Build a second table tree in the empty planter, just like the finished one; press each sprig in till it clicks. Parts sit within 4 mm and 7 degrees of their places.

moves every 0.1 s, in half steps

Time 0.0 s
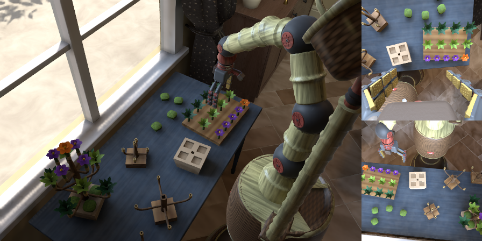C549 R552756514500600500557500582132e589624438

R501496497
B503497500
B510490500
B520481500
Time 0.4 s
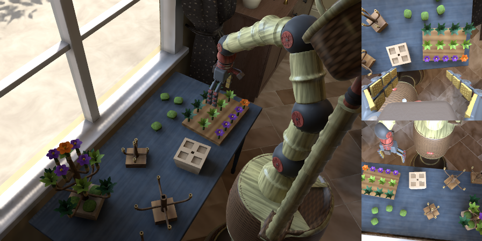C549 R552755516500600501557499582132e588624440

B529473500
B536468501
B538466501
B536468501
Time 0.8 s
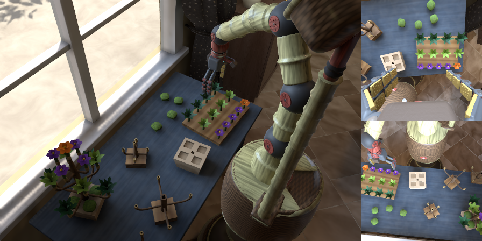C549 R546756537500600500556500583132e584624458

B530472500
B522480500
B511489500
hold
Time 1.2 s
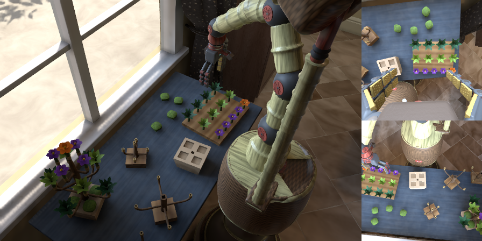C549 R545756547500600500556500583132e582624469

hold
R501498497
hold
hold
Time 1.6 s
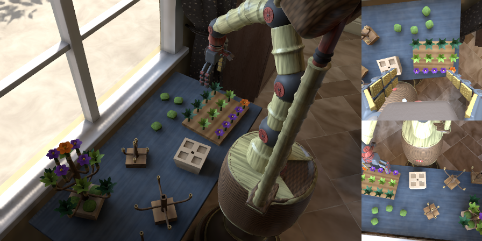C549 R545756546500600500556500583132e581624470

hold
hold
hold
hold
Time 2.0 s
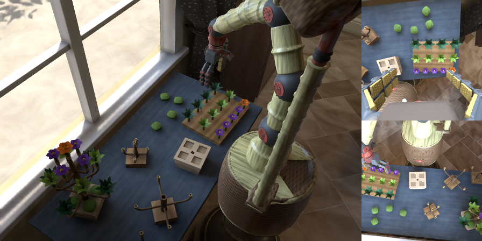C549 R545756546500600500556500583132e581624470

hold
R495508507
R486520518500498500460
R473540531500494500460
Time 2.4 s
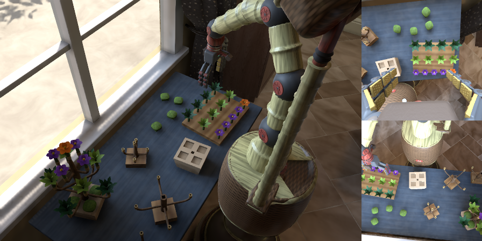C549 R543759549500600500556500583132e580625473

R464554544500490500460
R457566554500486500500
R453570558501484502500
R452570557503482501460
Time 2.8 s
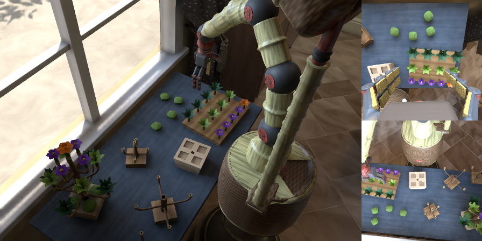C549 R534773560501600499547501588118e571634488

R452570557504482503460
R452570557504482503460
R452572557503482501500
R451572559503482501500
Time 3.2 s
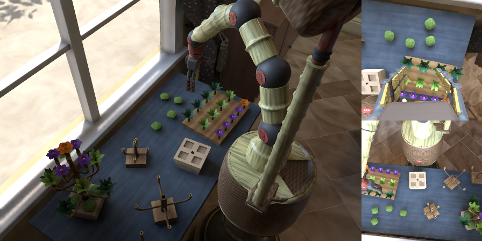C549 R524789572501600499535500594082e562647503

R450574557501482502500
R452574557502482504500
R453574554504482503500
R458572551503482501500
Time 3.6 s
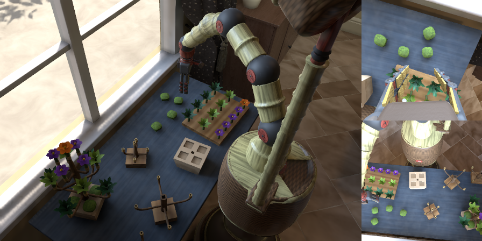C549 R514805584500600499523501597074e553663515

R462572545503484501500
R469564537503488501500
R477552527504492503500
R485534516
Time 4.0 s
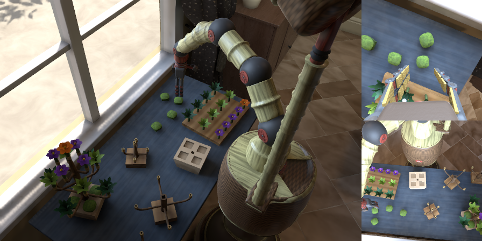C549 R508818592500600499515501599074e548678523

R493522508
R495508503
hold
R499496498
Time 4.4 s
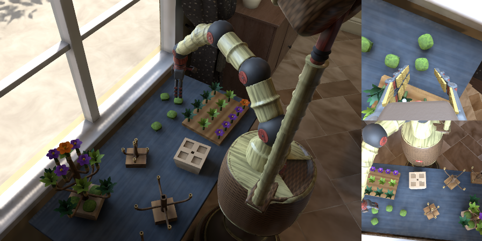C549 R507821592500600500515500599074e547681524

hold
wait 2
R503494496
R503492496
hold
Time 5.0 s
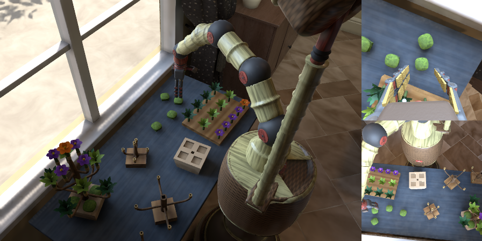C549 R507820592500600500515500599074e547681524

hold
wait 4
R500508496
R498524496
R496546497499498498500
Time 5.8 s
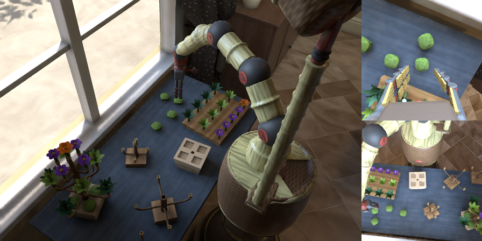C549 R507823592500600500515500599074e547682525

R496558500
R497560499
R501550497
R503534496
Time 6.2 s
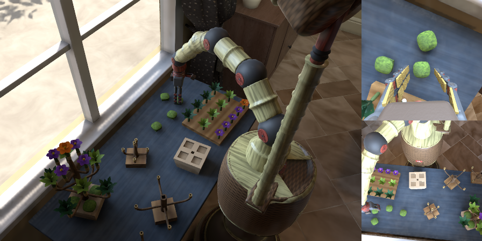C549 R506835593501600499515501599074e544692528

R501522497
hold
R499500498
hold
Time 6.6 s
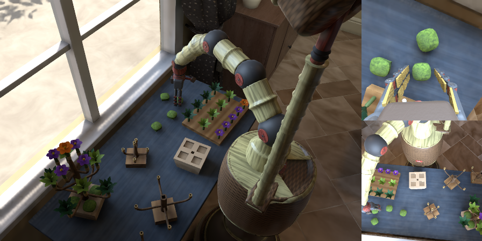C549 R506838593500600500515500599074e544694528

R501496497500498500476
hold
hold
hold
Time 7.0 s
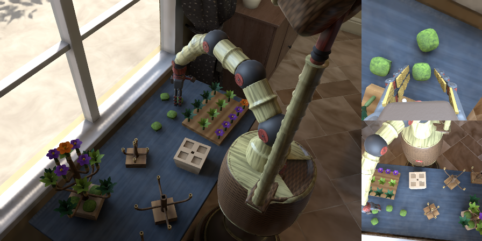C549 R506838593501600500514500599072e544695528

hold
hold
hold
hold
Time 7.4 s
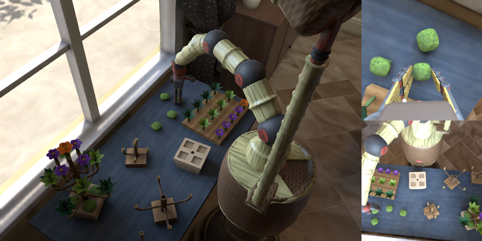C549 R506838593501600500514500599053e544695528

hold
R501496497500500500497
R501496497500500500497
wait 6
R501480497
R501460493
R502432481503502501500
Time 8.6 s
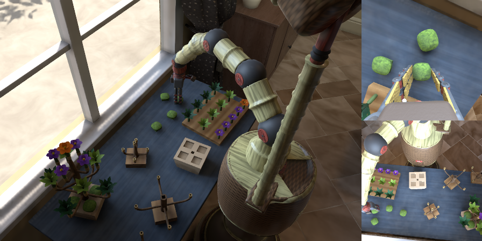C549 R506835592501600500514500599053e544692527

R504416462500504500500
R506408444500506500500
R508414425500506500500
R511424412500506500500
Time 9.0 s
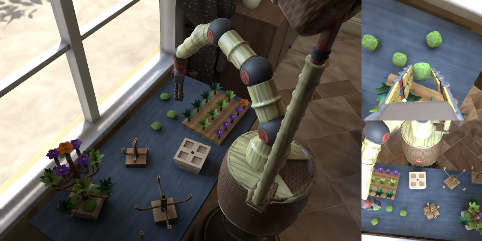C549 R507819582500600501517499599053e547674519

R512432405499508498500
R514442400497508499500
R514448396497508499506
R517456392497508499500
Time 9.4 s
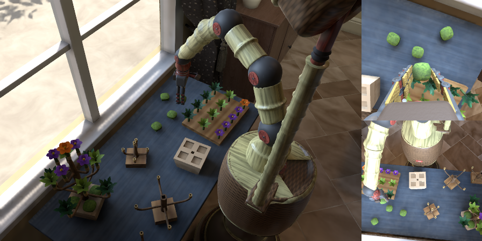C549 R510807562500600501522499597053e550658505

R518464389497508499500
R521474388497508499500
R523480387497508499500
R523486387500508500500
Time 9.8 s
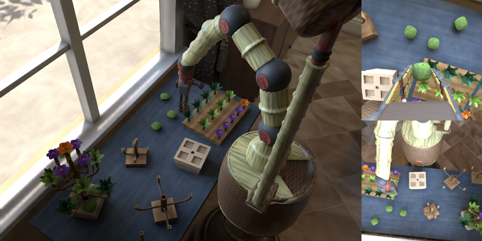C549 R514801540500600501528499596053e553647492

R526490388500508500500
R528496387498506501500
R528498387497506499500
R526500388497508499500
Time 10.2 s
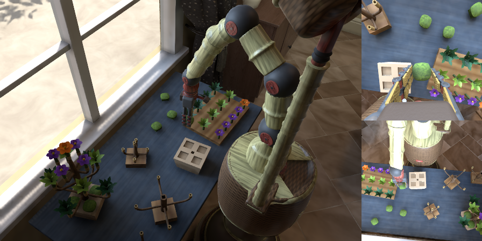C549 R519800517500600501533499595053e556640479

R527502389497508499500
R527504389498508501500
R527506389498508501500
R524512393498506501500
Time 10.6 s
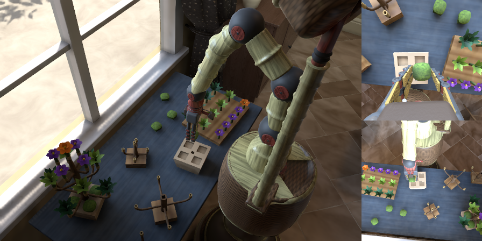C549 R524801494500600501538499592053e557636468

R523520400498506501500
R520526417
R517528434
R510524457e471516494
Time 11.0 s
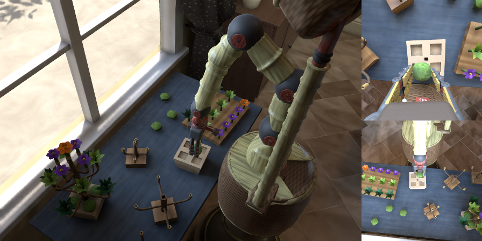C549 R527807476500600501541499591053e554638461

R509518473497502499500e474514501
R504508489e484510503
R503502496e494506501
Re498502501
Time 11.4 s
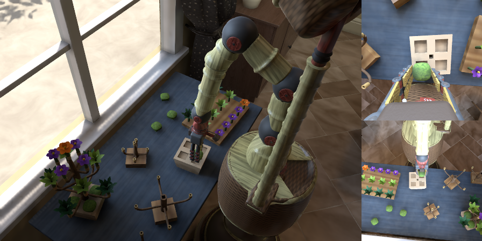C549 R528810473500600500541500591053e551639461

hold
hold
hold
R502498504
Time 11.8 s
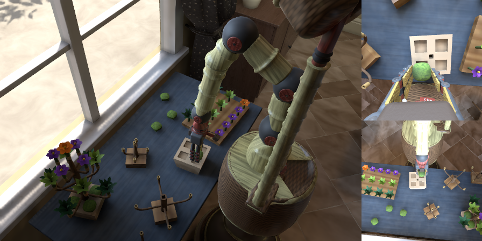C549 R528810473500600500541500591053e551639461

hold
hold
R503498501
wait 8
R504496500
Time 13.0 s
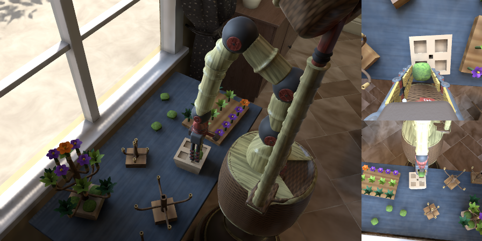C549 R528810473500600500541500591053e551640461

hold
hold
hold
hold
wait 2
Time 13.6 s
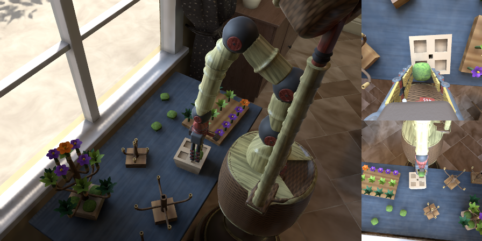C549 R528810473500600500541500591053e552639461

R502510499493498499500
R502520499487498495500
R500528500484498494500
R498524501485498496500
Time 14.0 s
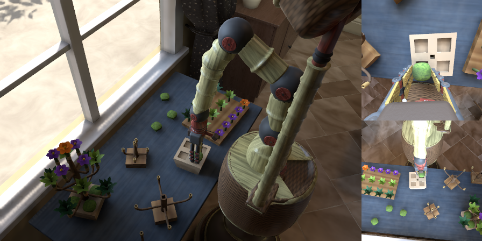C549 R528813473503600493540505591053e548643466

R504520498
R503512501
R500506504
R498500510
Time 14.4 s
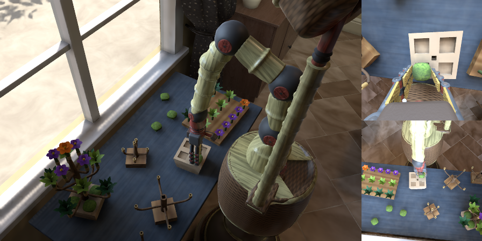C549 R528817473504599489540508591053e547647468

R502500508506500504500
R504500503513500505500
R504502498519500507500
R503506496516500506500
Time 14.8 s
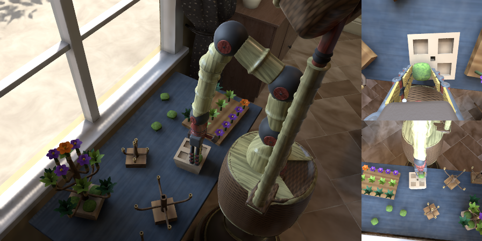C549 R528818473501600497540503592053e545646467

R501508497
R502508499
R502504499
R502500499501498502500
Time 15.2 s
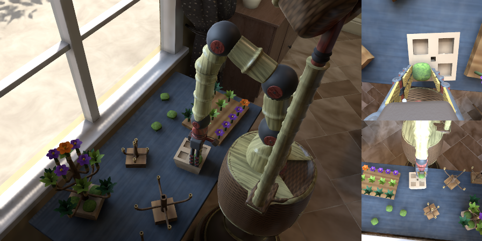C549 R528820473500600500540500592053e540647467

hold
hold
R503496501500500500510
R503496501500500500507
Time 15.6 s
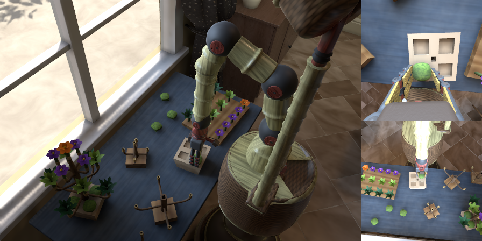C549 R528820473500600500539500592053e540647467

hold
R502498499
hold
hold
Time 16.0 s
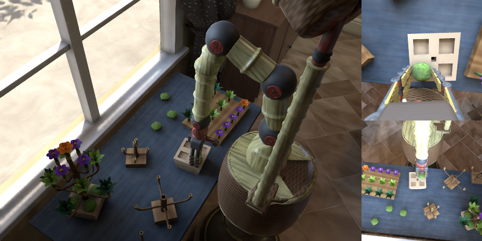C549 R528820473500600500539500592060e539647467

hold
hold
R503482501
R502464504500500500514
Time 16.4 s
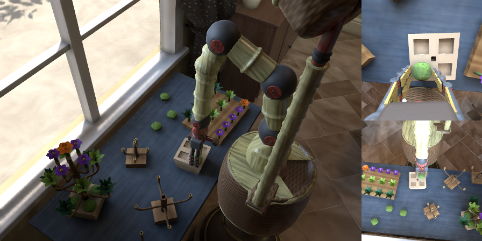C549 R528818473500600500539500592060e540646467

R492442515501502502500
R479432530500506500500
R460438555500510500500
R446454573499512498500
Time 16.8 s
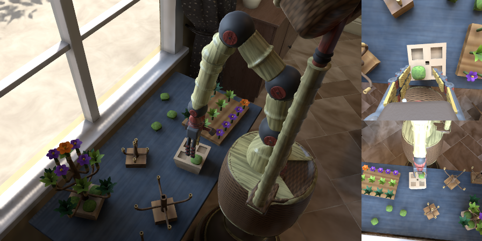C549 R522806481499600500543500590069e548637465

R437476586500514500500
R434490589500514500500
R437502586500514500500
R437506586500514500500
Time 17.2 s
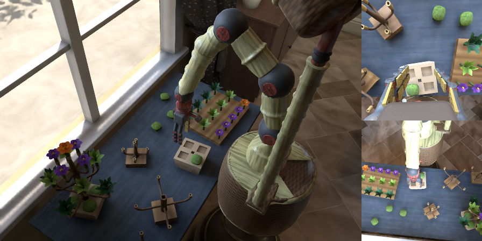C549 R508805498500600499552501585074e546639473

R439512585503516501500
R437516586503516501500
R438522583501514502500
R436524584501514502500
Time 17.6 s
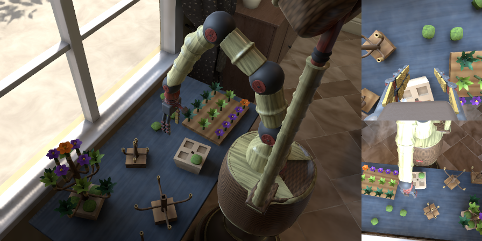C549 R495809516500600499561501579074e539648483

R439526585503514501500
R442530581503514501500
R443534576501514502500
R449538569501512502500
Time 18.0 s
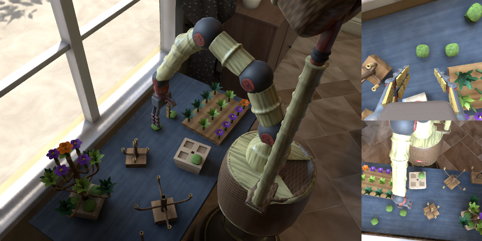C549 R483816533500600499569501573074e531659493

R457538558501508502500
R468536544503506501500
R480528527
R488518517
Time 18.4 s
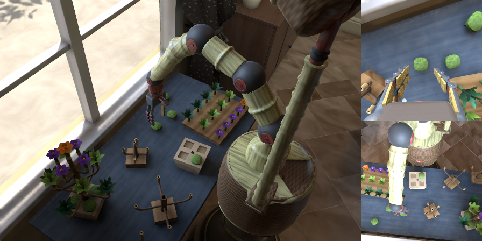C549 R476823541501600500571500570074e526670499

R495506507
hold
hold
R502498499
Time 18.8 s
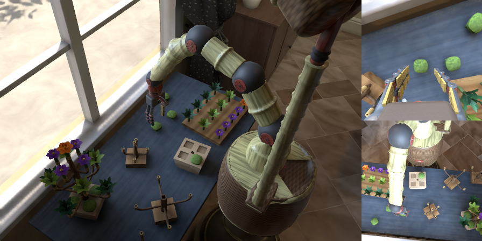C549 R476824542500600500571500570074e525671500

R502498499
hold
hold
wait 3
R501512497
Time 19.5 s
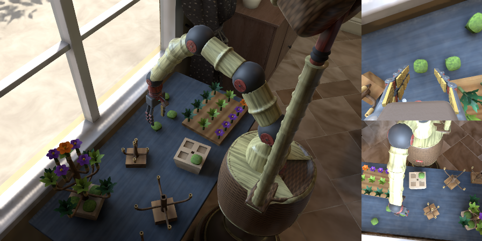C549 R476824542500600500571500570074e525671500

R500532496500502500500
R499552494
R498556496498502501500
R503548496498502501500
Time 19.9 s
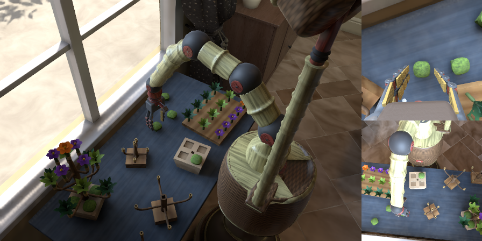C549 R475835541500600499572500569074e522679502

R504532498
R504514498
hold
hold
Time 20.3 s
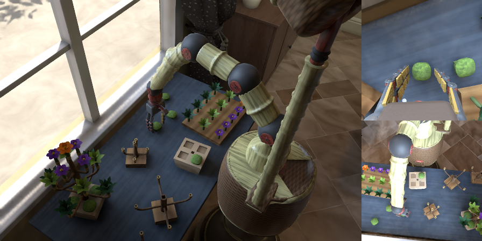C549 R475838541500600499572501569074e521682503

R502496499500500500476
hold
hold
Re491500509
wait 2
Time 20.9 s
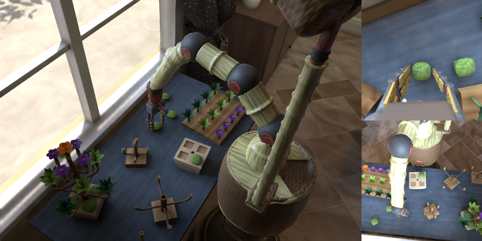C549 R475838541500600499572501569061e521682503

hold
hold
hold
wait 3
R502480499
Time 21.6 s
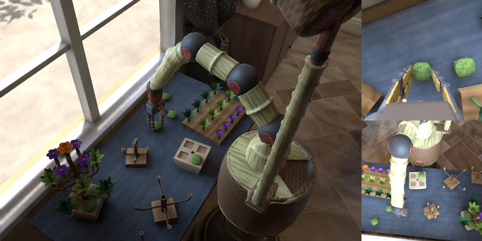C549 R475838541500600499572501569053e521682503

R505462497
R518436487501496502500
R535424472500492500500
R553422454500488500500
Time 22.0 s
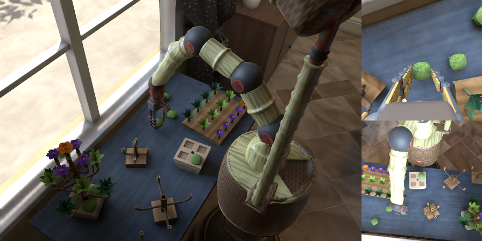C549 R479828538499600500571501571053e525671500

R568432443499486498500
R576444437499484498500
R579450433499484498500
R582456431499484498500
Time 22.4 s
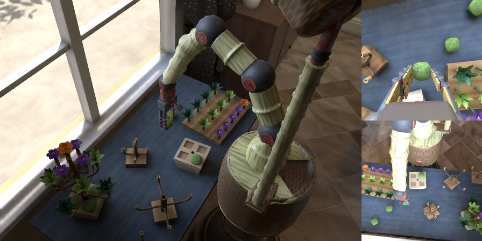C549 R493816526499600500563500578053e534656491

R582458431499484498500
R584462431499484498500
R585466428499484498500
R585470428499484498500
